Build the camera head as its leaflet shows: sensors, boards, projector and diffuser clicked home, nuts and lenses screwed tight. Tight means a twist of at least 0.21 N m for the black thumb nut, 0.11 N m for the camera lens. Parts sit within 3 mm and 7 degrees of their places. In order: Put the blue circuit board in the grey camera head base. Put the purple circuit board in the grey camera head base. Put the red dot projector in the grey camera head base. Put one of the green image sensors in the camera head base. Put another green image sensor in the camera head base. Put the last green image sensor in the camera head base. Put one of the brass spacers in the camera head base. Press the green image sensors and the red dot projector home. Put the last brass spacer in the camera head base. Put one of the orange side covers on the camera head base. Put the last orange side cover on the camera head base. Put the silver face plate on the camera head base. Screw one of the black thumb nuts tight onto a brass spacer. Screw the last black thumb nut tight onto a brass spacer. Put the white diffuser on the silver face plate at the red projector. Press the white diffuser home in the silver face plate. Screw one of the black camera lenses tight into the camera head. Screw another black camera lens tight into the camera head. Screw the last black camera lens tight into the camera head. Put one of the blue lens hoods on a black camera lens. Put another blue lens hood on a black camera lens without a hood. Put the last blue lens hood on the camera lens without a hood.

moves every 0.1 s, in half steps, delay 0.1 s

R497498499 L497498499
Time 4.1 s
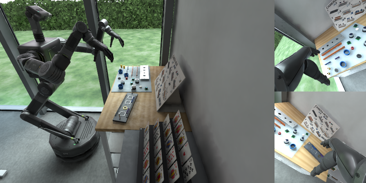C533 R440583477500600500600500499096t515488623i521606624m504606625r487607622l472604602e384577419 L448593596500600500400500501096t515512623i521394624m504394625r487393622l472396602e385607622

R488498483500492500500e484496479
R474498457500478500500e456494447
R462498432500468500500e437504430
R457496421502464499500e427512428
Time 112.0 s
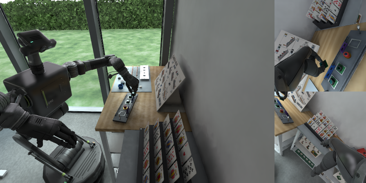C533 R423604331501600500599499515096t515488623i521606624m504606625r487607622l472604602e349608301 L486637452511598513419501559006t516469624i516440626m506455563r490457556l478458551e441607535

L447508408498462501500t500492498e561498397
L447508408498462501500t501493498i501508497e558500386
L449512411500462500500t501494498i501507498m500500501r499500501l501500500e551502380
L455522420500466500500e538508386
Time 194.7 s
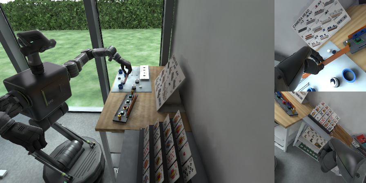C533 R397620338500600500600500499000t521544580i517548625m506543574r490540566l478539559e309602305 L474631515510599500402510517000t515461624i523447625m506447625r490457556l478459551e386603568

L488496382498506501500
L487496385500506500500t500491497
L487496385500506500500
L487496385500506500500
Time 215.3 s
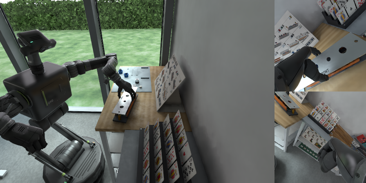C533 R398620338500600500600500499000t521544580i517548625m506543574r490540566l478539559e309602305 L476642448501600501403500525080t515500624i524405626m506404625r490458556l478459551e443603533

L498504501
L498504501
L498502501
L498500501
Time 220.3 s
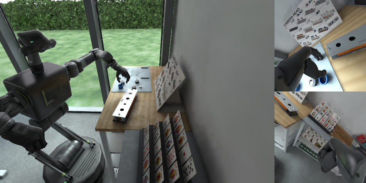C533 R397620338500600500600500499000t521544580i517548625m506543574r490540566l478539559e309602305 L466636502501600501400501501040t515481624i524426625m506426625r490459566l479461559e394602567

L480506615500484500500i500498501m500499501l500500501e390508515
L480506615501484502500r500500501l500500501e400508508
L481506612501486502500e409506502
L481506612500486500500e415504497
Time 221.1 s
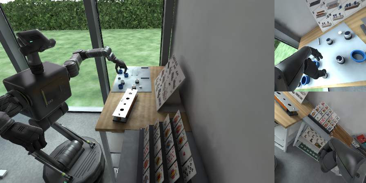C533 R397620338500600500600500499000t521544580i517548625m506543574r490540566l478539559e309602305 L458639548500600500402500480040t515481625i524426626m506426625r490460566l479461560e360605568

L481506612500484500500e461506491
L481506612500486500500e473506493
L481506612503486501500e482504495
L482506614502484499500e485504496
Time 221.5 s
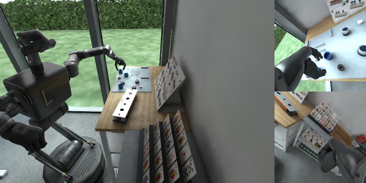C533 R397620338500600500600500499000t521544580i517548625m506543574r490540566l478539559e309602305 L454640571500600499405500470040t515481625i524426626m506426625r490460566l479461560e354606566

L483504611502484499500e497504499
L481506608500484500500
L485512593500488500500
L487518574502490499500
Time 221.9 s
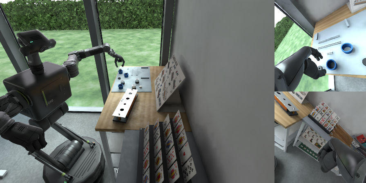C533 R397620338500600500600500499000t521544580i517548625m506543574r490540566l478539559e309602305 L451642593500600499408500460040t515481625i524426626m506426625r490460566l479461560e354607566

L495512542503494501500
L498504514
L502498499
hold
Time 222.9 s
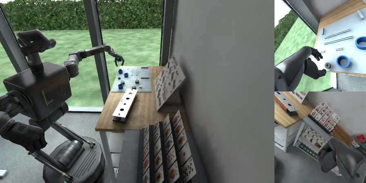C533 R397620338500600500600500499000t521544580i517548625m506543574r490540566l478539559e309602305 L450644601500600500410500457040t515481625i524426626m506426625r490460566l479461560e355607566

hold
hold
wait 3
L503520497
L503540497
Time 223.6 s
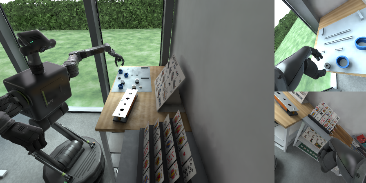C533 R397620338500600500600500499000t521544580i517548625m506543574r490540566l478539559e309602305 L450645600500600500410500457040t515481625i524426626m506426625r490460566l479461560e355607566

L504548498
L502542499e497514499
L501534497e497514499
L501526497e497510499
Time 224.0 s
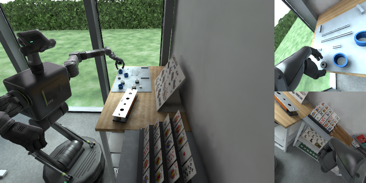C533 R397620338500600500600500499000t521544580i517548625m506543574r490540566l478539559e309602305 L450654600500600500410500457040t515481625i524426626m506426625r490460566l479461560e354609566

L499514498500500500500e497504499
Le497502499
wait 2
Lt500494500i500506500m500505500
L502498499
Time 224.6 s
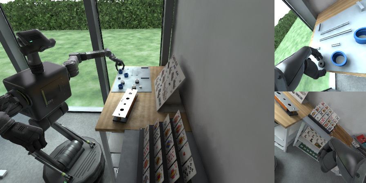C533 R397620338500600500600500499000t521544580i517548625m506543574r490540566l478539559e309602305 L450656600500600500410500457040t515480625i524426626m506426625r490460566l479461560e354610566

Lt500494500i500506500m500505500
Lt500495500i500506500m500505500
Lt500496500i500506500m500505500
Lt500495500i500507500m500505500
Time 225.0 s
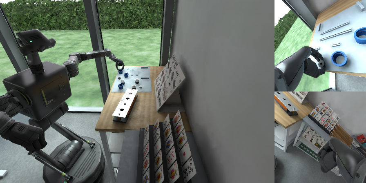C533 R397620338500600500600500499000t521544580i517548625m506543574r490540566l478539559e309602305 L450656600500600500410500457025t515473625i524434626m506433625r490460566l479461560e354610566

Lt500500499i500502500m500505500
Lt500498499i500503499m500501499
Lt501489497i499507498m500503498r500500499l500500499
Lt502481495i498510497m499506497r500500497l501500497
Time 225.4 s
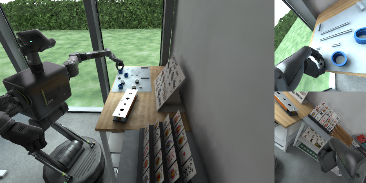C533 R397620338500600500600500499000t521544580i517548625m506543574r490540566l478539559e309602305 L450656600500600500410500457022t515474624i524437626m506436625r490460566l479461560e354610566

Lt502479494i498511497m499508497
Li498511496r500500497l501499497
Li498512496m500508497r500500497l501500497
L501496497r500500497l500500498
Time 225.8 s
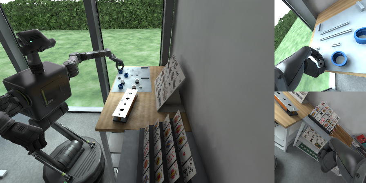C533 R397620338500600500600500499000t521544580i517548625m506543574r490540566l478539559e309602305 L450656600500600500410500457019t514471624i524437626m506436625r490460562l479460556e354610566

L501484497r500500497l500500498
L501464497
L502448499t503480494r500499497l500499498
L502436499
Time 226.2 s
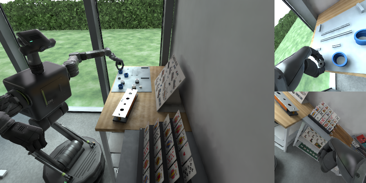C533 R397620338500600500600500499000t521544580i517548625m506543574r490540566l478539559e309602305 L450652600500600500410500457019t514471624i524437626m506437625r490460559l479460554e354608566

L501446497
L501470497r499499499l500499499
hold
hold
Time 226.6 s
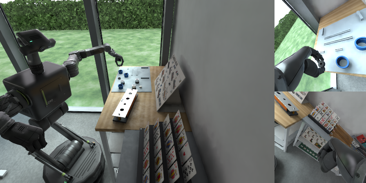C533 R397620338500600500600500499000t521544580i517548625m506543574r490540566l478539559e309602305 L450643600500600500410500457019t514471624i524437626m506437625r490459557l478459552e355606566

Lr500499499l500499499
L503498492
L512496464500504500500e502508499
L523492430500508500500
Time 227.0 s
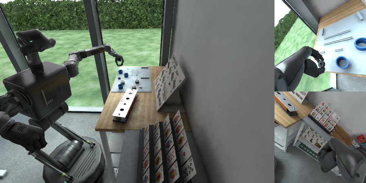C533 R397620338500600500600500499000t521544580i517548625m506543574r490540566l478539559e309602305 L451643598500600500410500457019t514471624i524437626m506437625r490458556l478458551e355607566

L532488402500512500500
L535486389500514500500
L535486385500516500500t504478493i498513496m500509497r500499500
L534488388500516500500e525498506
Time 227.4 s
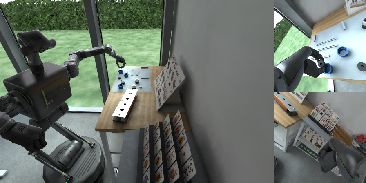C533 R397620338500600500600500499000t521544580i517548625m506543574r490540566l478539559e309602305 L457641578500600500406500466019t515471624i524437626m506437625r490458556l478458551e357605567

L535488385497514499500e532500507
L536488387497514499500t503478493e541498508
L537488384498514501500e552494509
L536488387500514500500e561496508
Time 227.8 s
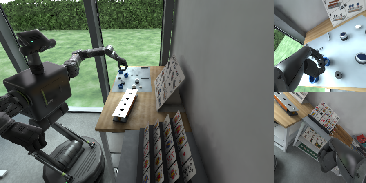C533 R397620338500600500600500499000t521544580i517548625m506543574r490540566l478539559e309602305 L464639555501600500403500475019t515471624i525437626m506437625r490457556l478458551e365605568

L536488387500516500500
L534492388500516500500
L537492384498516501500
L536492387497514499500
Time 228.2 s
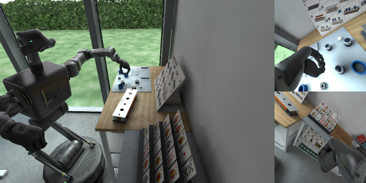C533 R397620338500600500600500499000t521544580i517548625m506543574r490540566l478539559e309602305 L470637532501600499401500486019t515471624i525437626m506437625r490457556l478458551e379603569

L537492384497514499500
L535494385500514500500
L535494385500514500500
L534494388500514500500
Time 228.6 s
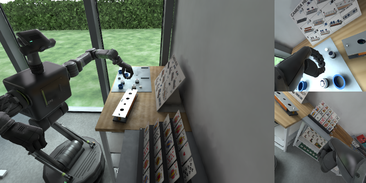C533 R397620338500600500600500499000t521544580i517548625m506543574r490540566l478539559e309602305 L477636509501600499400501495019t515471624i525437626m506437625r490457556l478458551e399602565

L536494387499516498500
L535498389499514498500
L528510406500512500500
L521518426500510500500
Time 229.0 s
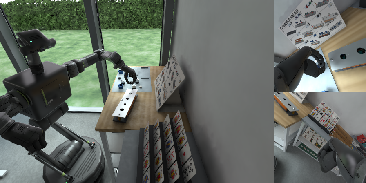C533 R398620338500600500600500499000t521544580i517548625m506543574r490540566l478539559e309602305 L484636487501600499400501505019t515471624i525437626m506437625r490457556l478458551e418602556

L510516460
hold
L500500500
hold
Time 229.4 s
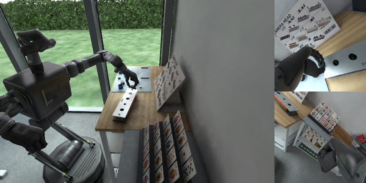C533 R398620338500600500600500499000t521544580i517548625m506543574r490540566l478539559e309602305 L485639482501600499400501507019t515471624i525437626m506437625r490457556l478458551e422602554

hold
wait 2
L497498503
hold
hold
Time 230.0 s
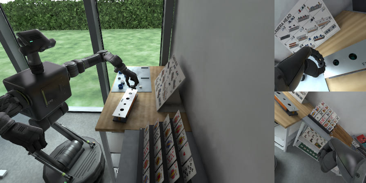C533 R398620338500600500600500499000t521544580i517548625m506543574r490540566l478539559e309602305 L485639482501600499400501507019t515471624i525437626m506437625r490457556l478458551e422602554

hold
Li496514495
hold
hold
L500502500
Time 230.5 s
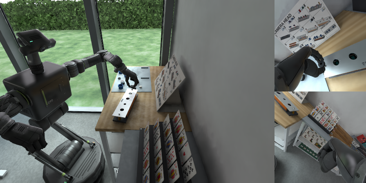C533 R398620338500600500600500499000t521544580i517548625m506543574r490540566l478539559e309602305 L485639482501600499400501507019t515471624i523437626m506437625r490457556l478458551e422602554

L500506500
L500508500
L500508500
L500508500
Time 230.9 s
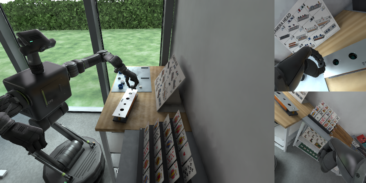C533 R398620338500600500600500499000t521544580i517548625m506543574r490540566l478539559e309602305 L485640482501600498400501507019t515471624i523437626m506437625r490457556l478458551e422603554

L499506503
L499506503
L500508500
hold
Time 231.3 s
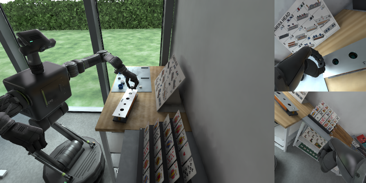C533 R398620338500600500600500499000t521544580i517548625m506543574r490540566l478539559e309602305 L485642483501600499400501507019t515471624i523437626m506437625r490457556l478458551e422603554

hold
hold
L500502500
L500506500
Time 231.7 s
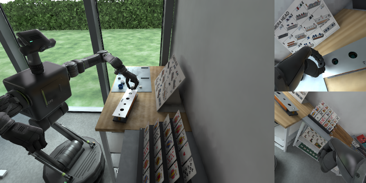C533 R397620338500600500600500499000t521544580i517548625m506543574r490540566l478539559e309602305 L485642483501600499400501507019t515471624i523437626m506437625r490457556l478458551e422603554

L500506500
L500502500
Lt502478493i499513496
hold
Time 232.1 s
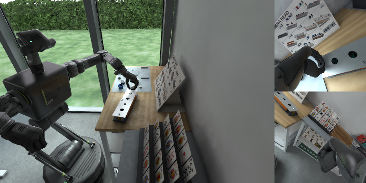C533 R397620338500600500600500499000t521544580i517548625m506543574r490540566l478539559e309602305 L485643483501600499400501507019t515472624i524437626m506437625r490457556l478458551e421603554

hold
L500500500499516498500
L500500500499530498500
L500500500500538500500
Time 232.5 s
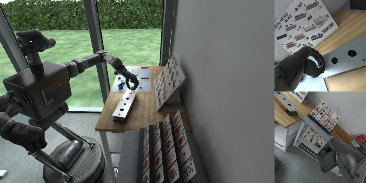C533 R397620338500600500600500499000t521544580i517548625m506543574r490540566l478539559e309602305 L485643483502600498401502517019t515471624i525438626m506437625r490457556l478458551e419603556

L502500499500538500500t502481494i497511496m500507497
L502500499498536501500t501484496i497510497m500505498
L500500500498536501500t501483495
L500500500500534500500t502480494i498511496m500506497
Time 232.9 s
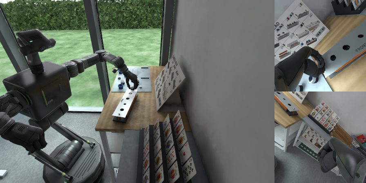C533 R397620338500600500600500499000t521544580i517548625m506543574r490540566l478539559e309602305 L485643483500600498409501542020t515472625i523438626m506437625r490457556l478458551e416603558

L500500500500536500500
L500500500500536500500
L500500500500536500500
L500500500500536500500
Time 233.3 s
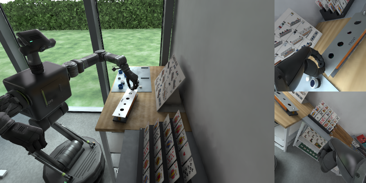C533 R397620338500600500600500499000t521544580i517548625m506543574r490540566l478539559e309602305 L485643483500600498422501563020t515472624i523437626m506437625r490457556l478458551e416603558

L500500500500536500500
L500500500500534500500t502478493i498512496m500507497
L500500500500536500500
L500500500500536500500
